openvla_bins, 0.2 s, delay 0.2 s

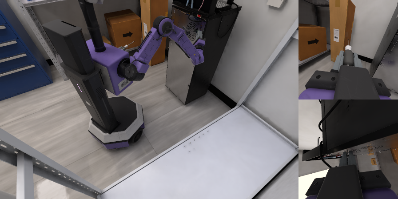R 356 -469 1016, 18 -94 30, -22 26 94, 7. L -267 -512 1443, 60 -62 51, 80 47 -37, 29. Base. Camera 1312, -3 -65 -76

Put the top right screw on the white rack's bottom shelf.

127 129 127 128 128 128 0 128 128 128 128 128 128 53 128 128 128
